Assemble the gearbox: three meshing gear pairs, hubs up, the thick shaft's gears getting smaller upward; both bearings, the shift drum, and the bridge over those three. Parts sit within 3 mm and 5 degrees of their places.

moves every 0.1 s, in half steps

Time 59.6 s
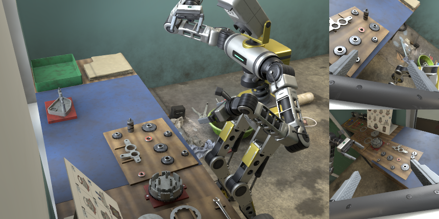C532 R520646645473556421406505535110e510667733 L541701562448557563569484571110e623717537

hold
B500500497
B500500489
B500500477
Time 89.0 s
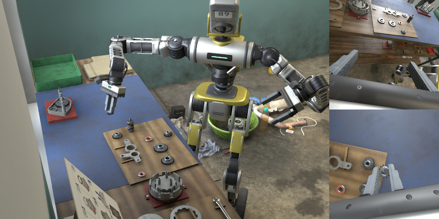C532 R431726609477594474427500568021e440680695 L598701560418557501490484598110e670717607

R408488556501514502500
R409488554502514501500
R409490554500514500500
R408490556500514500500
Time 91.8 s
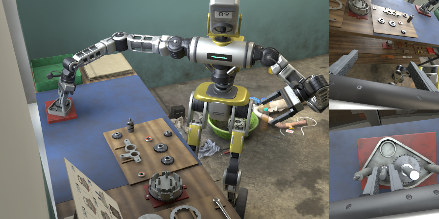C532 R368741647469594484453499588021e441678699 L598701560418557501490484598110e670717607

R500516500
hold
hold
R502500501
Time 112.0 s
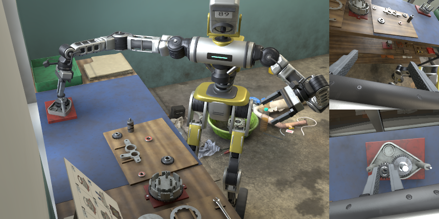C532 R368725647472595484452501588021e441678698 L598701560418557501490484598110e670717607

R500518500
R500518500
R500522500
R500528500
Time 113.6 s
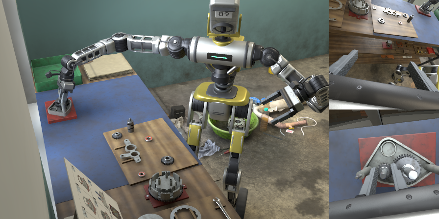C532 R368739647472595484452501588029e441679698 L598701560418557501490484598110e670717607

hold
hold
hold
R500480500
R501458498
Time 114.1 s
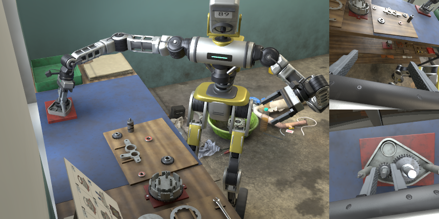C532 R368736647472595484452501588029e441678698 L598701560418557501490484598110e670717607

R505442497500498500500
R515438490500496500516
R542452468500494500500
R568474446500490500500
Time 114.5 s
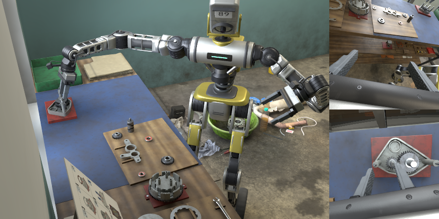C532 R375724642473595483449501586045e442676700 L598701560418557501490484598110e670717607

R584492433500488500500
R589502431500488500500
R589506431498488499500
R591510429498486499500
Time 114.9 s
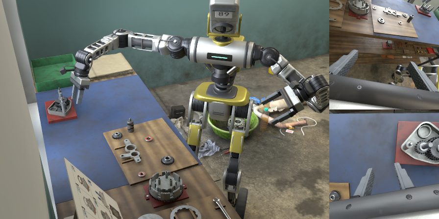C532 R394725627474594480441501581045e442675702 L598701560418557501490484598110e670717607

R591510429500486500500
R589510431500488500500
R589512431498488499500
R591512431498486499500
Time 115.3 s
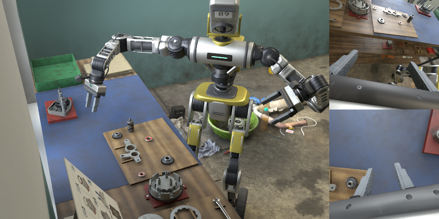C532 R414727612475594477433501575045e441679696 L598701560418557501490484598110e670717607

R591510429500486500500e489528449
R589510429500488500500
R589508429500488500500
R590512433500486500500
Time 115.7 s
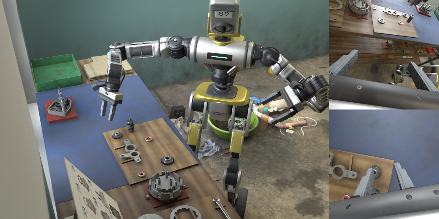C532 R434729596477594475426500568045e439686683 L598701560418557501490484598110e670717607

R589510431498486499500
R589510431500488500500e509528422
R591510431500488500500e515526415
R591510431500486500500e521526414
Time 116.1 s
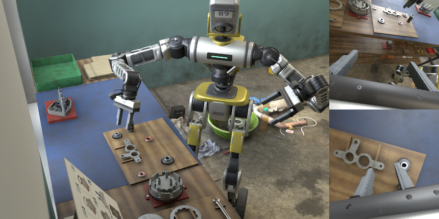C532 R454731582480594472420501560045e441693666 L598701560418557501490484598110e670717607

R591510431500486500500e528524412
R589510431498488501500e533520414
R589510431498488501500e539518417
R589510431500488500500e545512417
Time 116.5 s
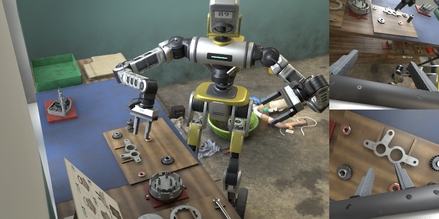C532 R473734567482594470415500552045e448697647 L598701560418557501490484598110e670717607

R591512431500486500500
R590512433498486499500
R585516436498488499500
R576520442498490501500
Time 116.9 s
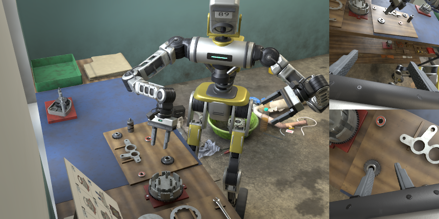C532 R493737552485594469410500544045e461699630 L598701560418557501490484598110e670717607

R555520459498492501500
R531518477500494500500
R511512490
R503506497
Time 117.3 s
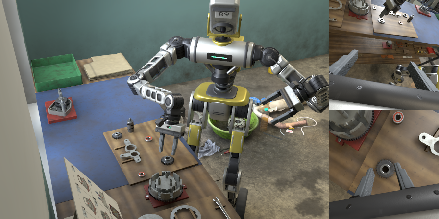C532 R498740548485594468409500541045e467700625 L598701560418557501490484598110e670717607

hold
hold
R500508500
R500518500
R500528500
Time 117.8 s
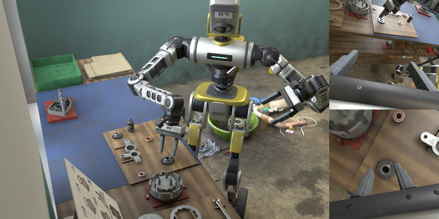C532 R499742547485594468409500541045e467701625 L598701560418557501490484598110e670717607

R500532500498500499500
R500526500
R498518501
R500510500
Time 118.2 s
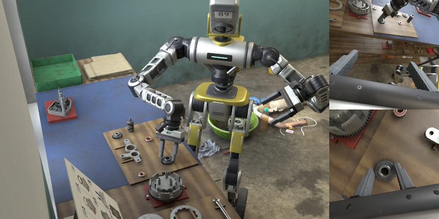C532 R499748548486593467409500541045e467704626 L598701560418557501490484598110e670717607

hold
hold
R500498500500500500460
R500498500500500500460
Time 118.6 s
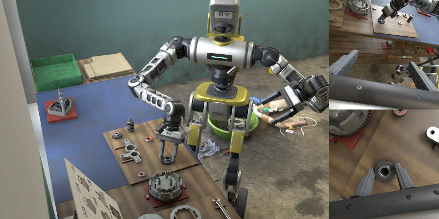C532 R499748548486593467409500541041e468704626 L598701560418557501490484598110e670717607

R500500500500500500460
hold
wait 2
R498482501
R493462504500502500500
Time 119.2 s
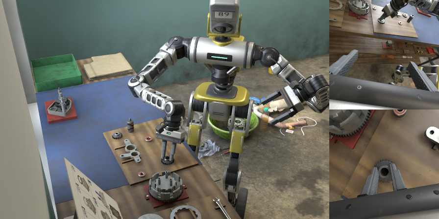C532 R498747548486593467409500541026e467704626 L598701560418557501490484598110e670717607

R474444520500506500500
R452438541500510500500
R431448556500512500500
R423464564500512500500
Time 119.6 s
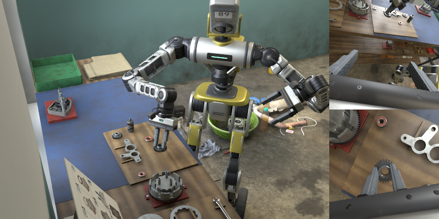C532 R489735555484593468412501547026e459699632 L598701560418557501490484598110e670717607

R417480569502512501500
R417486569502512501500
R415488568500512500500
R417490569500512500500
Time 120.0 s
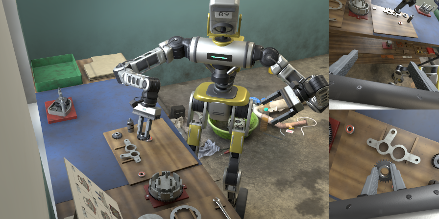C532 R471731570481593469416500554026e448697648 L598701560418557501490484598110e670717607

R417490569500512500500
R417490569502512501500
R417490569502512501500
R417488569500512500500
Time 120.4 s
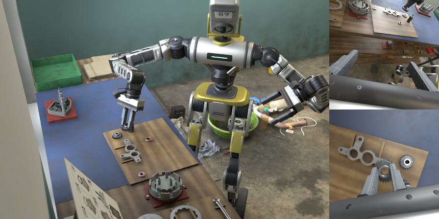C532 R453729585478593472421500562026e441692667 L598701560418557501490484598110e670717607

R417488569500512500500
R417488569500512500500
R417490569500512500500
R417490569500512500500
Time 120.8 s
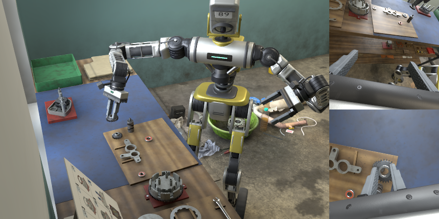C532 R434727600476593474427501569026e439685686 L598701560418557501490484598110e670717607

R417488569500512500500
R417488569500514500500
R417488569502512501500
R417490569502512501500
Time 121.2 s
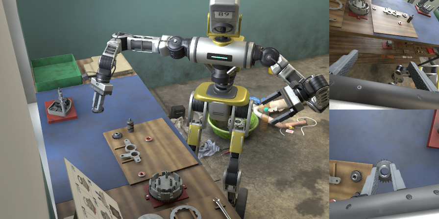C532 R416725615474594476434500575026e441677699 L598701560418557501490484598110e670717607

R419490569499512502500
R419490569499512502500
R417488569500512500500
R417488569500512500500e509494521
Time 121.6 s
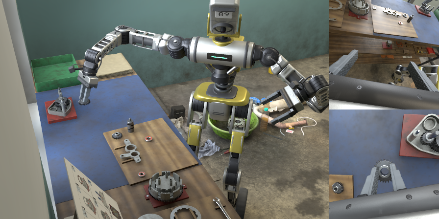C532 R398723630471593479441501581026e444672707 L598701560418557501490484598110e670717607

R417488569500512500500
R419490569500512500500
R419492569501512502500
R420494568501512502500
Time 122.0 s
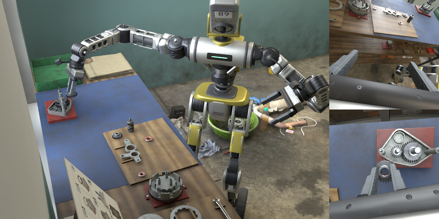C532 R380721645470593481448500586026e445671709 L598701560418557501490484598110e670717607

R423498564500512500500
R431506558500510500500
R452514539499508502500
R476516520501506502500
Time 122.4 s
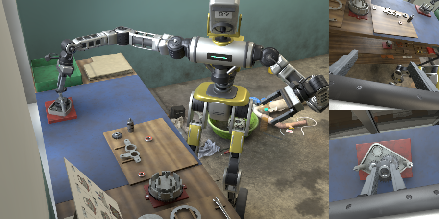C532 R365722657468593483455501589026e444673706 L598701560418557501490484598110e670717607

R492510508
hold
R501500498
hold
hold
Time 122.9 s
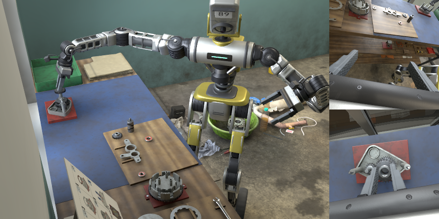C532 R364724658467593484456500590026e443674705 L598701560418557501490484598110e670717607

R500506500
R500514500
R500518500
R500518500
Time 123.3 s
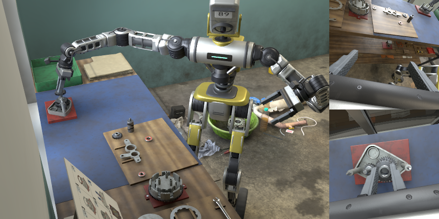C532 R364727658467593484456500590026e443674705 L598701560418557501490484598110e670717607

R500524500
R501532498
R502530501
R502522501
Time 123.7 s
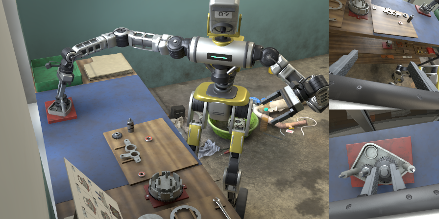C532 R364733658467593484456500590026e443674705 L598701560418557501490484598110e670717607

hold
R500502500
hold
hold
R500502500500500500510
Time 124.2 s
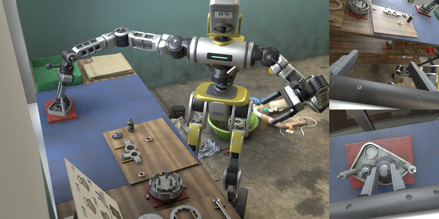C532 R364734658467593484456500590026e443674704 L598701560418557501490484598110e670717607

R500502500500500500508
hold
hold
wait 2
R500482500
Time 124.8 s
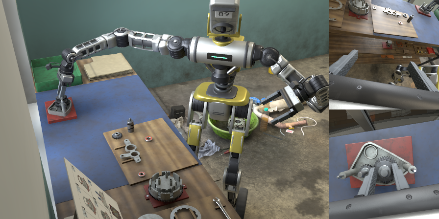C532 R364734658467593484456500590034e443674704 L598701560418557501490484598110e670717607

R503464497500500500506
R516456488500498500500
R532460471501496498500
R554474452501496498500
